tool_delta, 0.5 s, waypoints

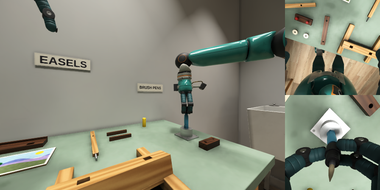R 187 85 444, 1 100 -8, -26 -7 -96, 9, tips 0 -15 129, 12 13 130, -12 9 130. L -239 -144 157, 0 100 0, 69 0 73, 126, tips 0 75 145, 12 -74 147, -12 -74 147. Base. Camera 181, 0 1 100, 100 0 0

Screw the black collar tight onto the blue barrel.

R500500500496489625491t500506497i500492497m500497499 L500500501 B499500500
